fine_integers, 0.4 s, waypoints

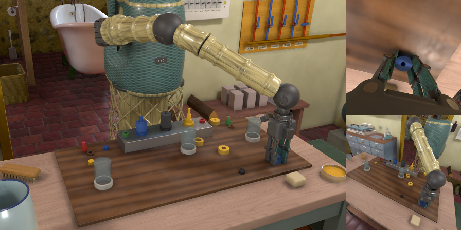R 895 221 33, 1 0 -100, -10 99 0, 35. Camera 1878 -522 731, -85 30 -42, 32 95 3
89521,22063,3290,-1647,31295,-28,3511

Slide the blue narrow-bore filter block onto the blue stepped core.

88305,20052,5789,-1642,31293,-34,2938
